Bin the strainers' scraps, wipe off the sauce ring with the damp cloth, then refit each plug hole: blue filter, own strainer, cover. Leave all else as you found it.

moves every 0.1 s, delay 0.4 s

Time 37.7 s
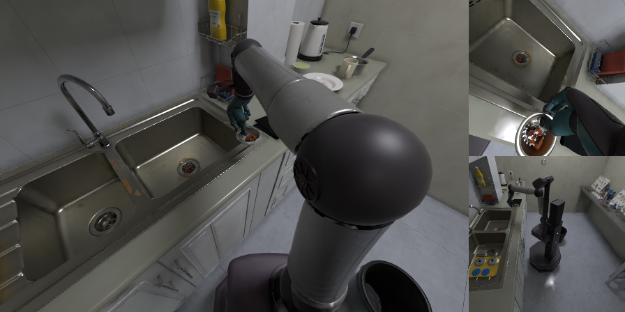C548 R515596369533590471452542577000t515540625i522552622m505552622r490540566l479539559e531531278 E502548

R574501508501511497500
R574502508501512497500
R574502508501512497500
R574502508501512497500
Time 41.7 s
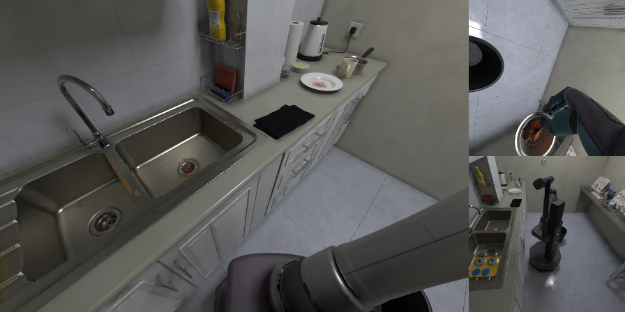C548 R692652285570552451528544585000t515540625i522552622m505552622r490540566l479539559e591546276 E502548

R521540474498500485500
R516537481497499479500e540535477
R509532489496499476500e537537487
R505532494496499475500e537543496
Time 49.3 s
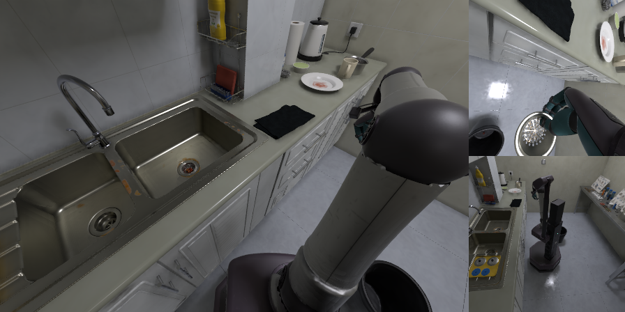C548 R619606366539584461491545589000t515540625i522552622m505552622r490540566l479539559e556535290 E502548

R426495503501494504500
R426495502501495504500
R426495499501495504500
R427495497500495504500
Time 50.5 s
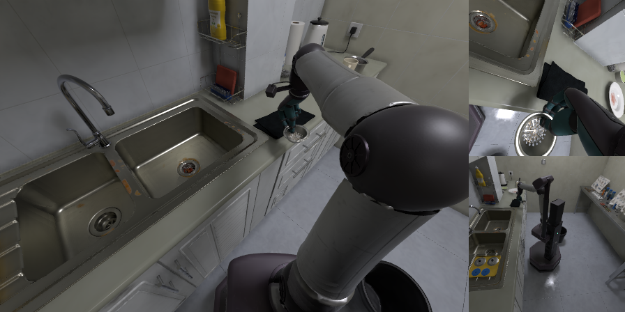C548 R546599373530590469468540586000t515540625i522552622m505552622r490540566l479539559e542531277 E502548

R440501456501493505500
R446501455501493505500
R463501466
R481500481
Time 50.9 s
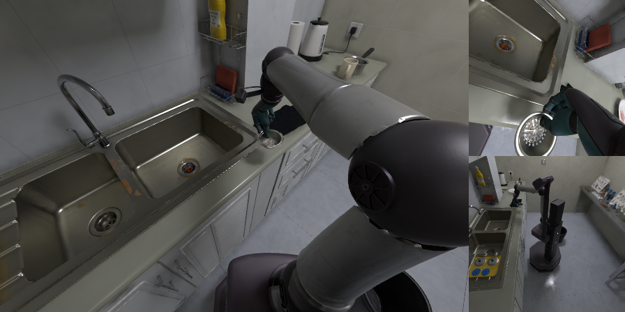C548 R523598363528592473460537584000t515540625i522552622m505552622r490540566l479539559e541529269 E502548

hold
hold
hold
hold
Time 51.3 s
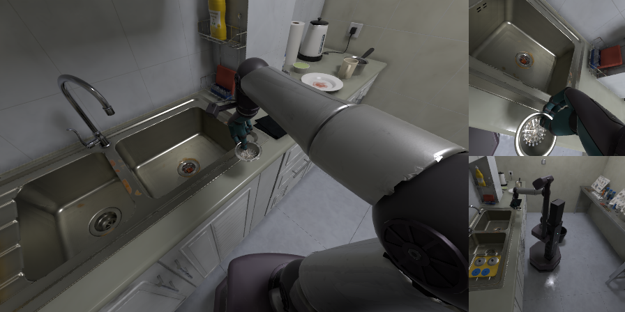C548 R507599351526594476452534581000t515540625i522552622m505552622r490540566l479539559e542529261 E502548

hold
hold
R502500499
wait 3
R483501484500498501500
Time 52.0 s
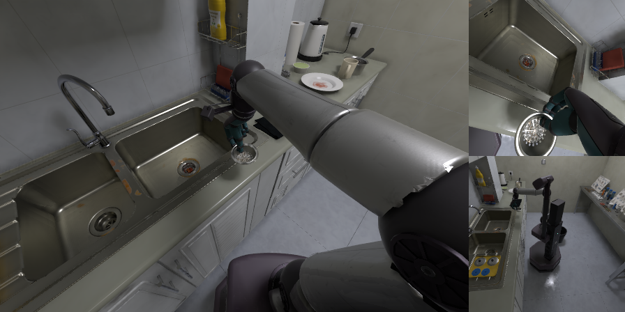C548 R506599350525594475452534581000t515540625i522552622m505552622r490540566l479539559e542529261 E502548

R466503468500496502500
R456510458501495503500
R459518460501495503500
R471529472
R484535484500498502500
R494534493
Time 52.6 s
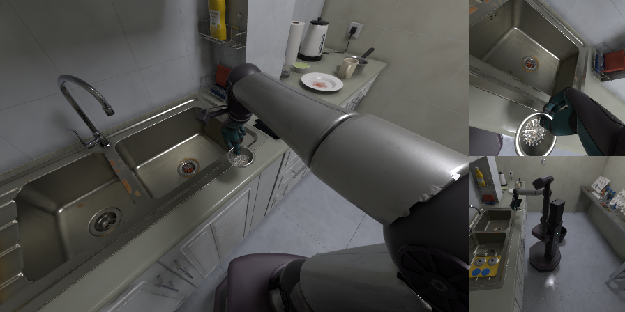C548 R500600344525594476449534579000t515540625i522552622m505552622r490540566l479539559e543529257 E502548

R499526497
R500516499
hold
hold
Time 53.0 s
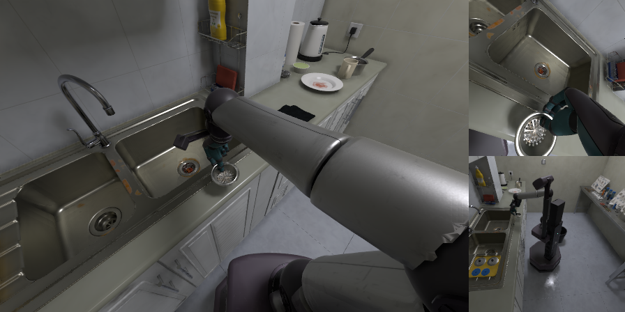C548 R490609336524595478446532578000t515540625i522552622m505552622r490540566l479539559e544529257 E502548

hold
hold
Rt499501499i500497499m500499500
Rt500499500i500499500m500499500
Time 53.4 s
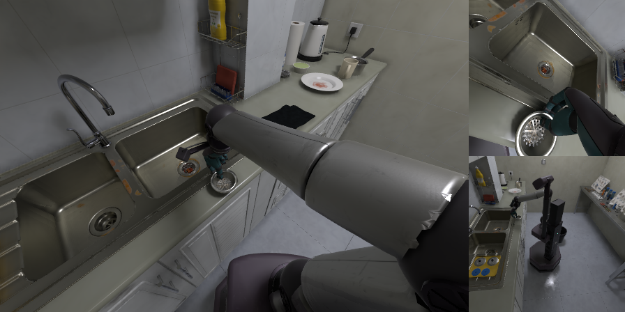C548 R490615335523595478445532578000t515541625i522552622m505552622r490540566l479539559e543529258 E502548

Rt500498500i500502500m500502500
Rt500497500i500505500m500505500
Rt500487499i501514502m500513501
Rt500479499i501524503m500521502
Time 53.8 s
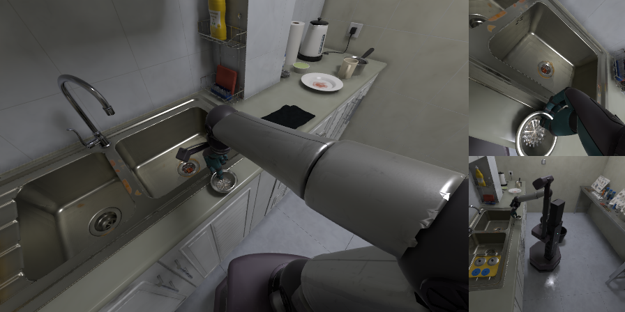C548 R490615335523595478445532578000t515539625i522552622m505552622r490540566l479539559e543529258 E502548

Rt500483499i501518502m501517502
Ri501509501m501510502
Ri501507501
Ri501507502m501501501
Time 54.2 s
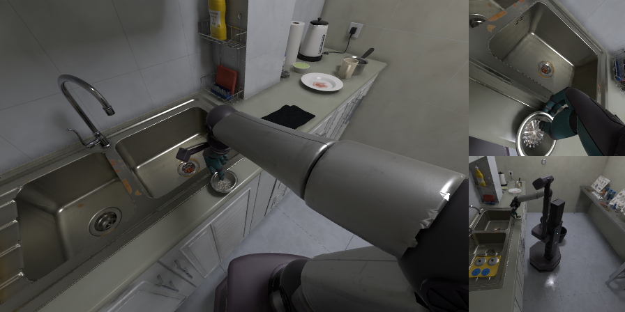C548 R490615335523595478445532578023t515528625i523566624m505564623r490540566l479539559e543529258 E502548

R501501499m501502500
Ri502508502m501502500
Rt500501500i502509501
Ri502510501
R501498499
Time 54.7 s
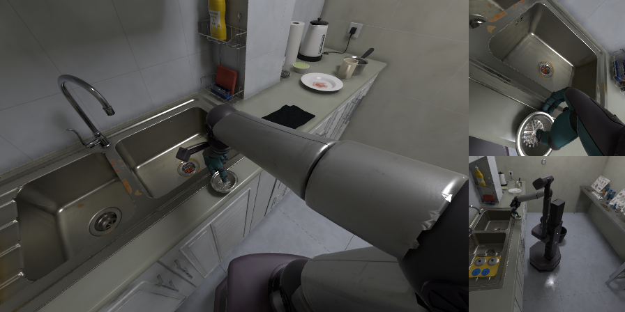C548 R490614335523595478445531578040t515518624i523571624m506574625r490540566l479539559e543529258 E502548

R501492499i501510501
R498484504500500500500i501510501
R493476511501500501500i500503500
R483475523501497502500i499495499
R472482537502493503500i499493499
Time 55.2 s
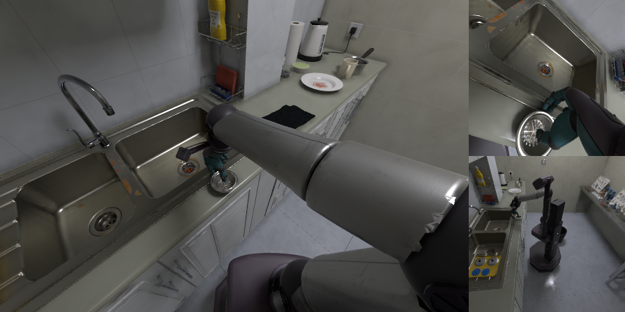C548 R490613335523595478445531578044t515519624i525578626m507576625r490540566l479539559e543529257 E502548

R463490548503490504500
R459495554503489504500
R458498556503490505500i500499500
R458502557504493505500
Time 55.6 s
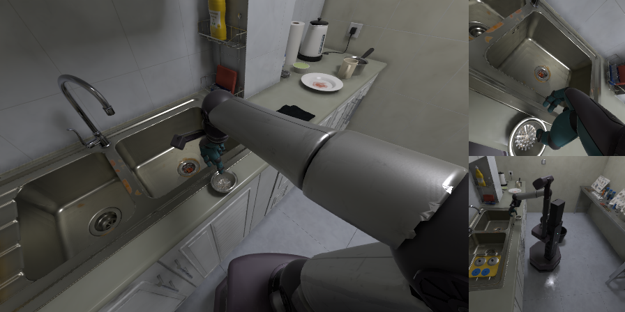C548 R485606342522595480443529576043t515519624i524578625m507576625r490540566l479539559e542529263 E502548

R459510556504497506500
R460520553505502506500
R465533547505506506500
R471546538505510507500
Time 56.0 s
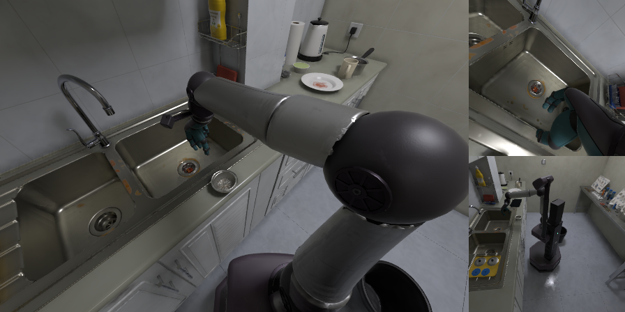C548 R473605357520597484434525570042t515519624i524576625m507576625r490540566l479539559e537531277 E502548

R478557528505510507500
R485565519505506506500
R491557511504503505500
R496537505503501503500
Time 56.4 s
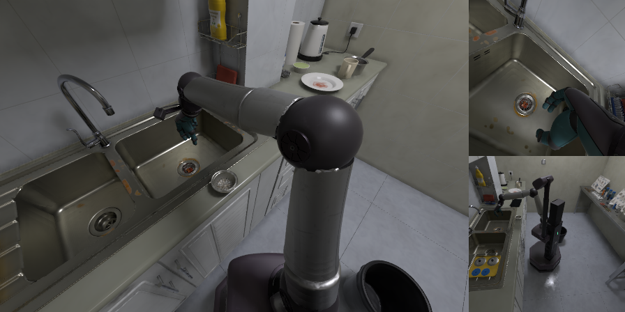C548 R458615376512599488435517574042t515519624i524575625m507576625r490540566l479539559e528539298 E502548

hold
hold
hold
hold
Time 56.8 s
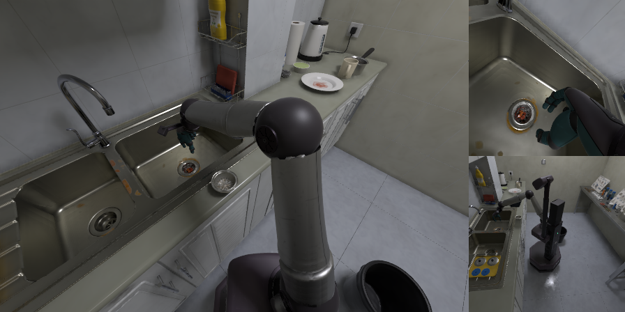C548 R453633382506599492438510578042t515519624i524575625m507576625r490540566l479539559e523543305 E502548

Rt499491500i497506500m497509500r501494500l502496501
Rt497478500m497518501
Rt496475499m498519501r501494500
Rt496474497m500519500l502498502
Rt497478494m500519498r500499500
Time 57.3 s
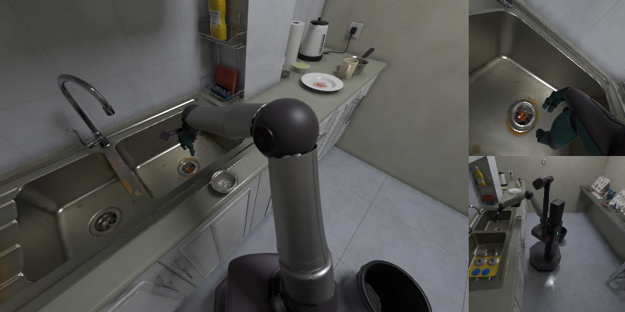C548 R453635382506600493438509578042t515519624i524575625m507576625r490540566l479539559e522544305 E502548

Rt497480492m500517497
Rt498487493m500512498
Rt499492496
Rm500503500
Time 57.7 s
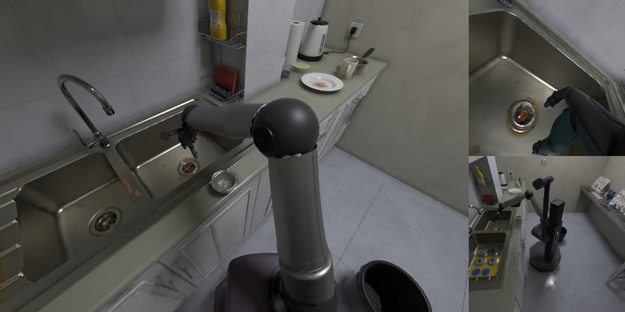C548 R453635382506600493438509578081t511493624i521581625m504596626r491533567l480535561e523544305 E502548

hold
hold
R501520489
R500540479
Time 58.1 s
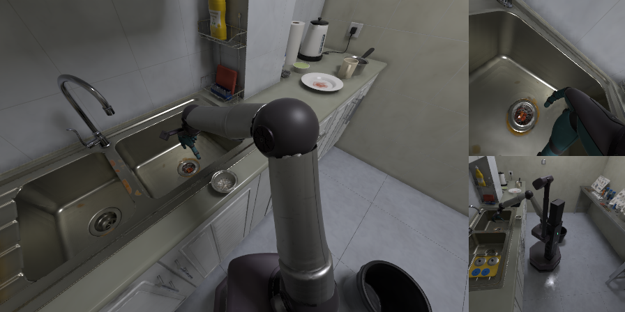C548 R453635382506600493438509578096t508473616i521581625m504614624r491533567l481534562e523544305 E502548

R500556473
R500558473
R501554480
R502547486
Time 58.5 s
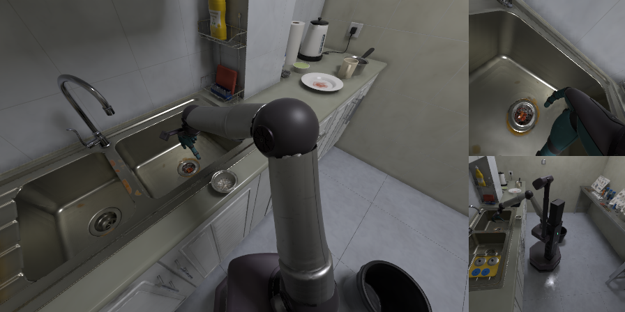C548 R453636381506600493438509578096t508473616i521581625m504615624r491533567l481534562e522544305 E502548

R502536493
R501525496
R501514498
hold
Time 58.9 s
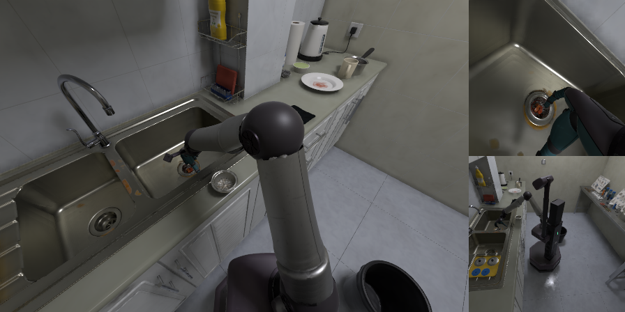C548 R453655373506600493438510578096t508473616i521581625m504615624r491533567l481534562e517546306 E502548

hold
hold
hold
Ri501498500m500505498
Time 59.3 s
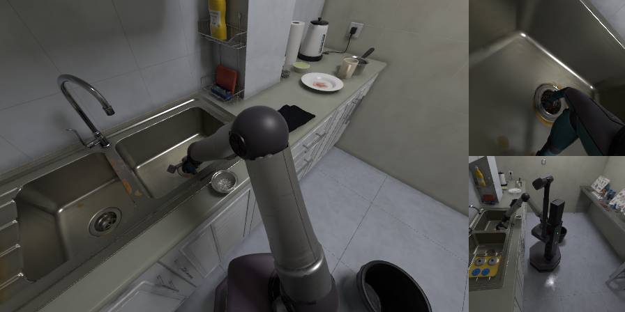C548 R453665372506600493438509578096t508473616i521581625m504615624r491533567l481534562e513550309 E502548

hold
hold
Ri500498500m500503499
hold
hold
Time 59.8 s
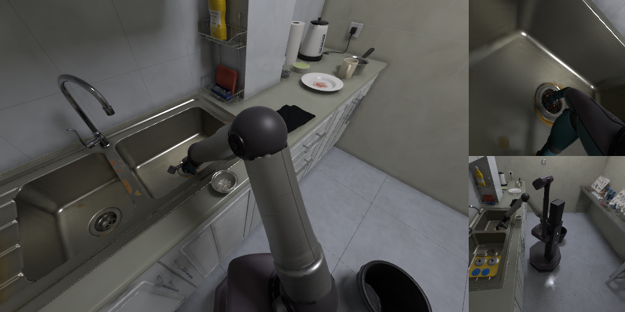C548 R453665372506600493438509578096t508473616i521580625m504618623r491533567l481534562e513550309 E502548

Ri500498500m500501500
hold
hold
Rm500502500
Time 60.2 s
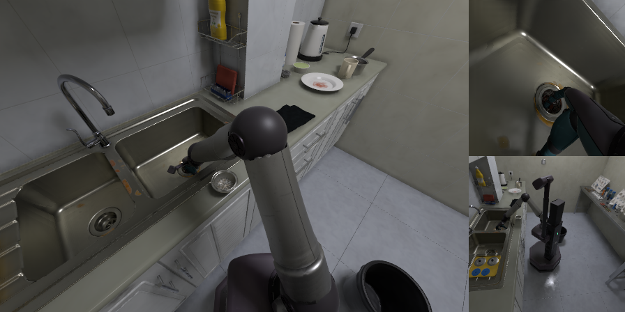C548 R453665372506600493438509578096t508473616i522578625m504621622r491533567l481534562e513550309 E502548

hold
R500497499m499503499
R500492499i500498500m499504498
R500485499
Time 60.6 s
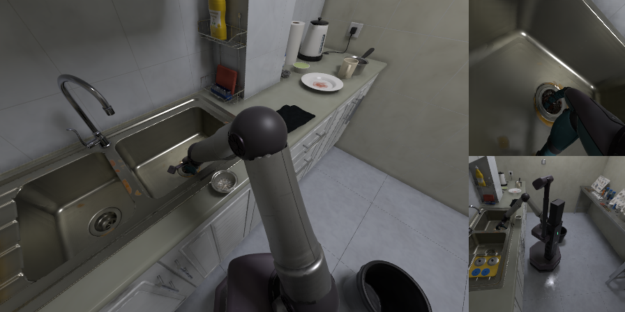C548 R453665372506600493438509578096t508473616i522578625m504621622r491533567l481534562e513550309 E502548

R500479499m499504498
R500476499m499504498
R503478502
R509482507
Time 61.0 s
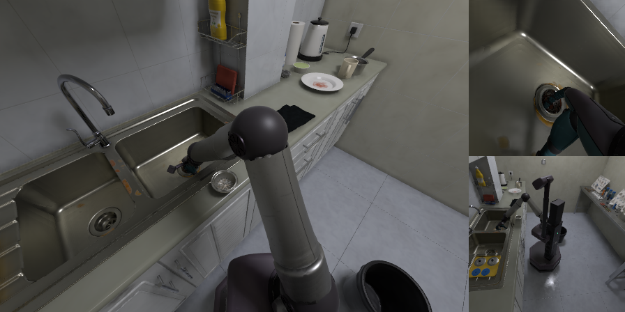C548 R453664371506600493438509578096t508473616i522578625m504623622r491533567l481534562e513549309 E502548

R517488514
R524493522
R528497525
R527500524
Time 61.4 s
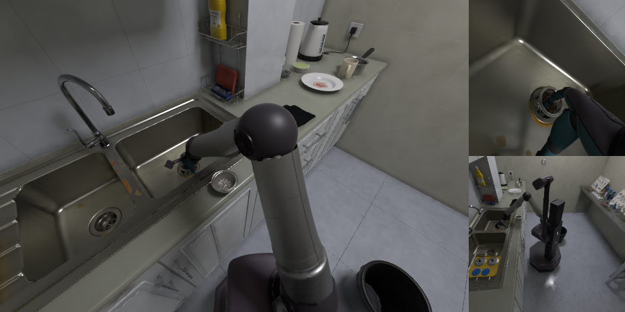C548 R454657372506600493438509578096t508473616i522579625m504623622r491533567l481534562e517546306 E502548

R521503519
R513508512m499503499
R507508505
R503506502
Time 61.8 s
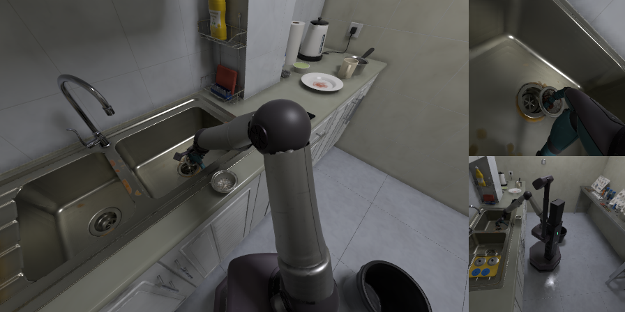C548 R462655380506600493438509578096t508473616i522579625m504623622r491533567l481534562e523547310 E502548

R502502500
Rm499504498
hold
hold
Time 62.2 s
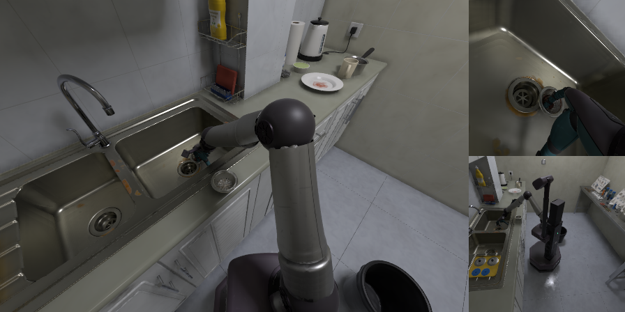C548 R465658383506600493438509578096t508473616i522579625m504623622r491533567l481534562e525549313 E502548

Rm500504498
Rt507526509i502501500m502471504r499507499l498505498
hold
R499493500
R497483503499500499500t502513502m501488500
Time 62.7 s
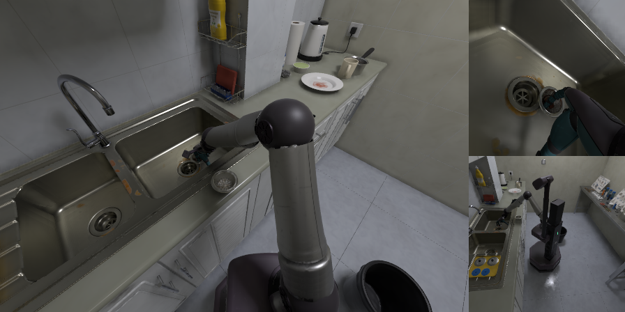C548 R465658383506600493438509578096t508473616i522579625m504623622r491533567l481534562e525549313 E502548

R491479511498500498500m500489500
R483484523497500498500m500488500
R476493533496500497500t500503498m500488500
R470499540496500497500t500508499m500488500
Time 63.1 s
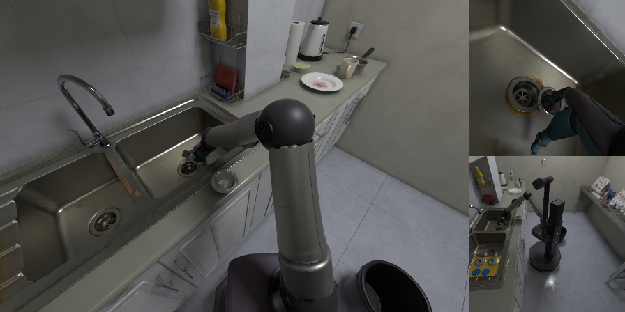C548 R465657383506600493438510578075t515498625i524579625m506595626r490540566l479539560e525549313 E502548

R472506538t500510500m500493500
R477514530498500498500t500512500m500494500
R486519519t500512500m500496500
R493521509t500504500i500496500m500496499r500500499l500500499
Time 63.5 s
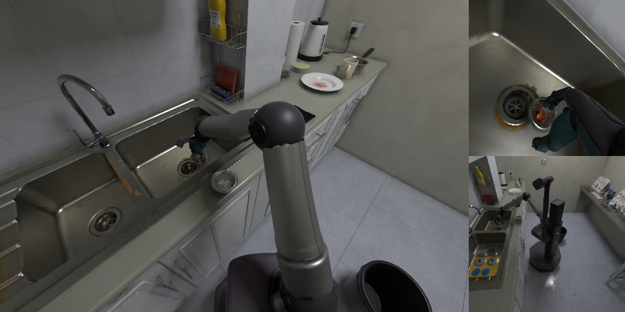C548 R459653391509599489439514578060t515505625i524579625m506581626r490540566l479539560e523552316 E502548

R498517503t500502500i500495500m500499500r500501500l501500500
Rt500502500i500495500l501500500
Rt500501500i500498500l500500501
Rt500511498i500496499m500495498r500500499l500500499
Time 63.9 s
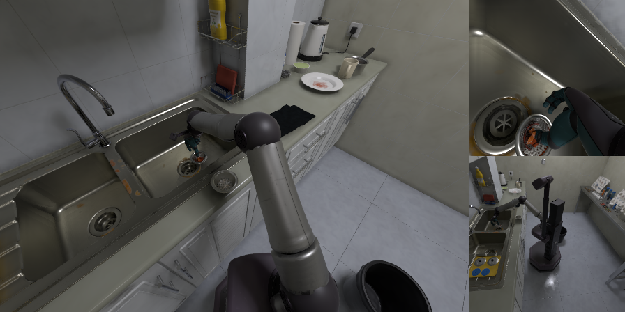C548 R452658401511598486439518577041t515519624i524579625m506572625r490540566l479539560e515564325 E502548

Rt501520496i499492499m500491497r500500497l500500497
Rt502527493i499489498m500489496
Rt502522494m500493498r500500497l501500497
Rt500496503i498496500m498498501r500500502l500500502
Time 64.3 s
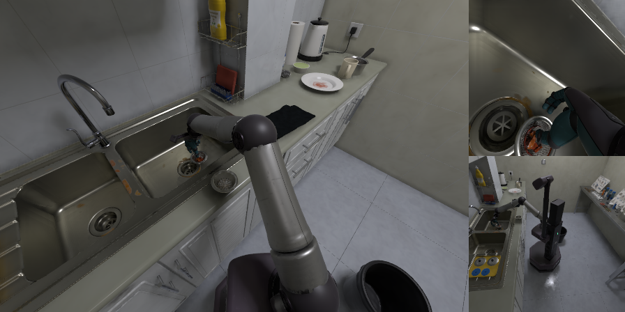C548 R451660401511598486439518577039t515518625i524574625m506571625r490541566l479539560e514566326 E502548

Rt501503503i499495500m498495501
Rt501503503
Rt500504501i500494499m499495500
Rt500504501i500494499m500494500
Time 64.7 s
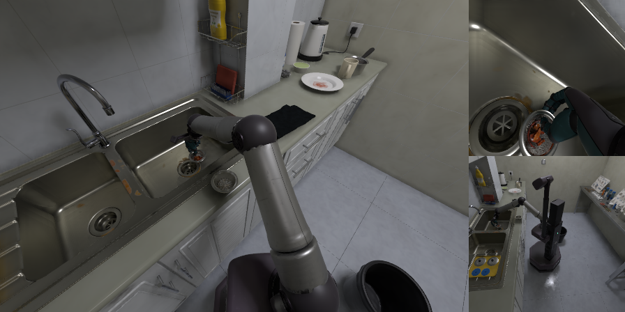C548 R451661401511598486439518577006t517541620i522563624m506561622r490540563l479539557e514566326 E502548

Rt499502501i499494499m500494499
Rt499503501i499494499m501493499
Rt498503500i499493498m501493497
Rt498504498i500492497m501492496
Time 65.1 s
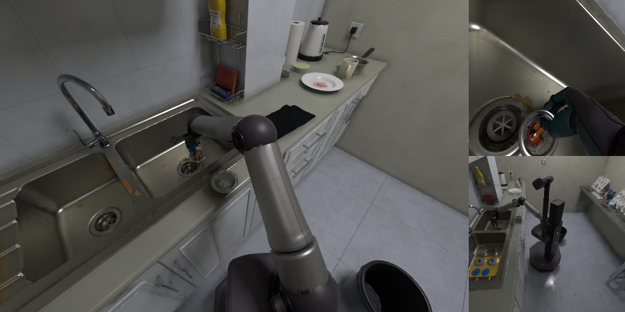C548 R451661401511598486439518577001t517541623i522559623m504557623r490540566l479539559e514566326 E502548

Rt497500499i500491496m500491495
Rt497496499i500491496m500492495
Rt497498498i499491495
Rt500507497i499495498m500504501
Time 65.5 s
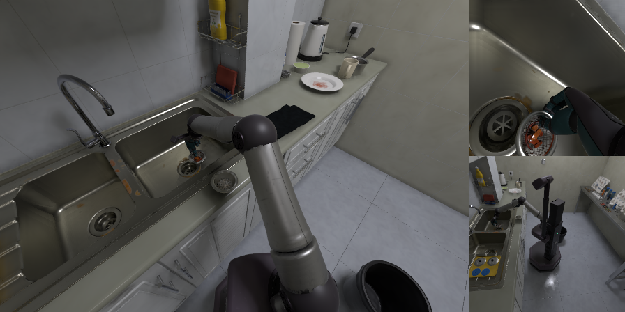C548 R451661401511598486439518577000t515539626i521553623m505551623r490540566l479539559e514566326 E502548

Rt501516495i499495498m500508503
Rt501516496m501509504
R501496500t502514497i499495499m501508504
R500489500499500500500t503513497i499494498m500500501
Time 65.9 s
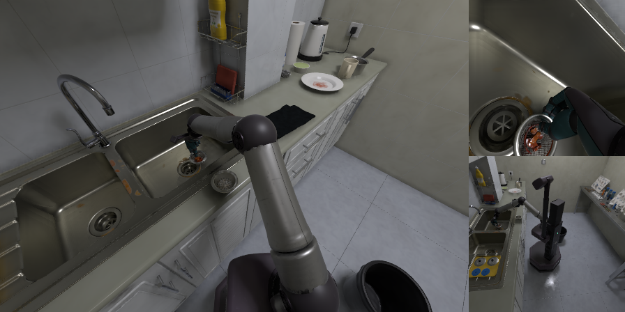C548 R451661401511598486439518577000t514533625i521546620m504545619r490540566l479539559e514566326 E502548

R502479499498500499500t504514497i499493497m499496499
R505469495496500497500t505516495i499491495
R511460489495501496500t507517494m500492496
R519454480495502496500
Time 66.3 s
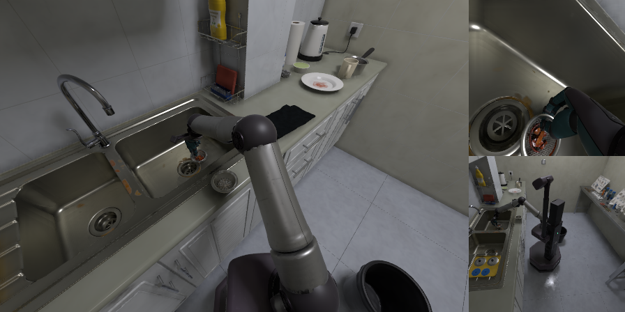C548 R451660401511598486439518577000t512539624i520549622m505556624r490540566l479539559e514566326 E502548

R525450474496503497500
R525444475498503498500
R520439479498504499500
R514435485
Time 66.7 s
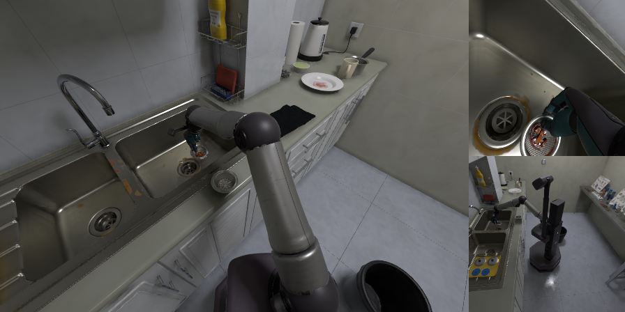C548 R454649398515597481441524577000t513539625i519549622m504552623r490540566l479539559e516560323 E502548

R511433488498503499500
R510432488499503499500
R512434484498504499500
R516438476
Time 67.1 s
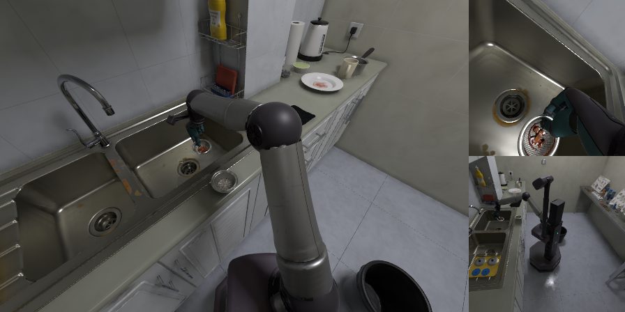C548 R461629391515596478444527579000t513539625i519549622m504552623r490540566l479539559e522549313 E502548

R522446468498503499500
R527457458
R531469451498501499500
R532480448498501499500
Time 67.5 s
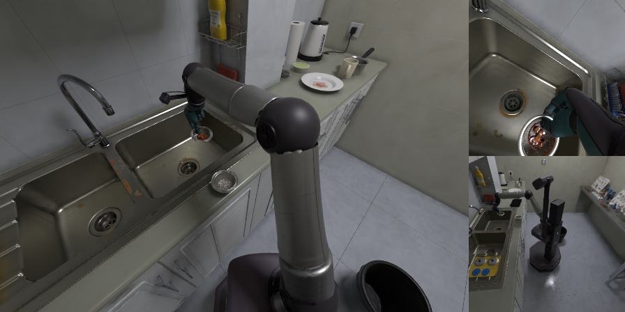C548 R465608386515596476447528580000t513539625i519549622m504551623r490540566l479539559e525543305 E502548

R529488453498502499500
R521494466
R512497480
hold
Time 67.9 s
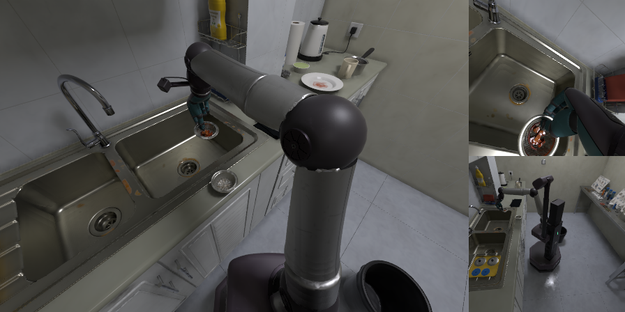C548 R473597374516596475449530581000t513539625i519549622m504551623r490540566l479539559e531537295 E502548

hold
hold
hold
hold
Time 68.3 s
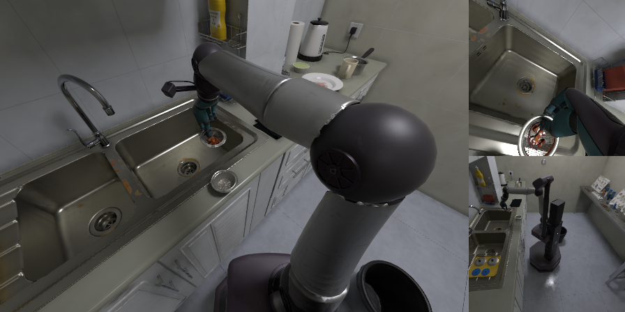C548 R479595363516595474450531581000t513539625i519549622m504551623r490540566l479539559e536532283 E502548

R524500503500501498500
R547501506499502497500
R566501509499503496500
R571501510499503496500
R573501510499503496500
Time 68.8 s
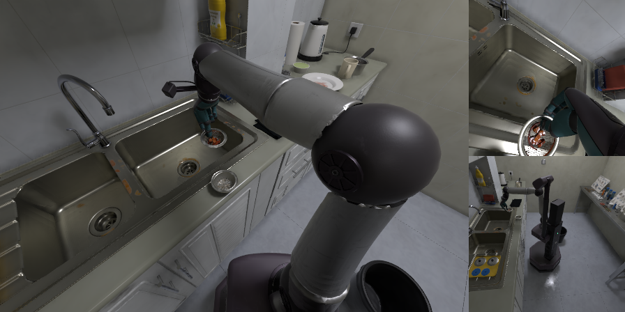C548 R481595363517595473451531581000t513539625i519549622m504551623r490540566l479539559e536532282 E502548

R573501511499503496500
R573502510498504496500
R573502510498504496500
R573502510498504495500
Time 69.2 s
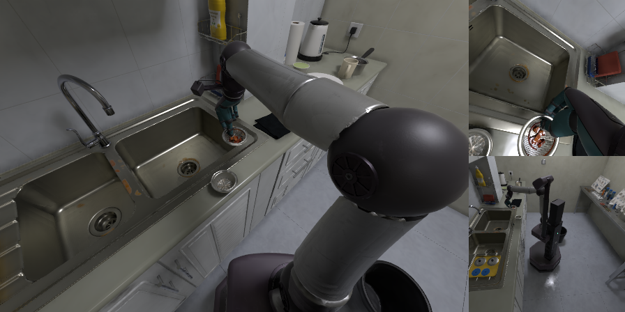C548 R500595366519594472454534582000t513539625i519549622m504551623r490540566l479539559e539531279 E502548

R572501510499503495500
R572501510499503495500
R573501510499503496500
R573502510499503496500
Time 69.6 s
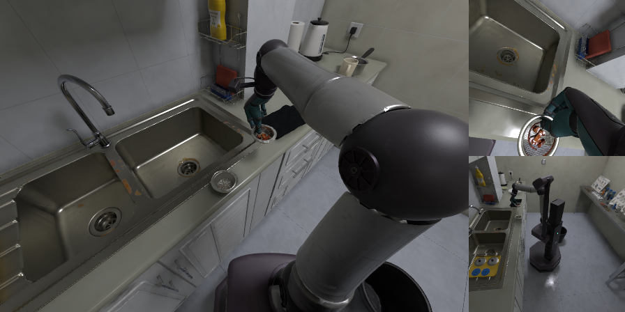C548 R527596371523592469460538584000t513539625i519549622m504551623r490540566l479539559e542531278 E502548

R573502510499504496500
R572502510499504495500
R572502510499503495500
R572502510499503495500
